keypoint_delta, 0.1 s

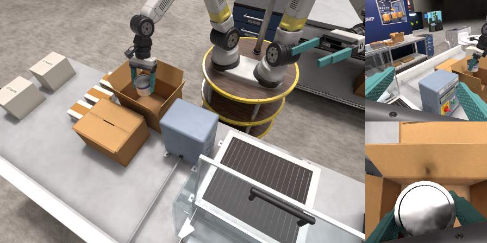R -207 702 672, -13 93 -34, -94 0 35, 77. L 378 451 546, -94 18 -31, -23 35 91, 110. Camera 928, -3 83 56, 100 4 0

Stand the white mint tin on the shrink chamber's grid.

R505454494498499508513499489 L500500500
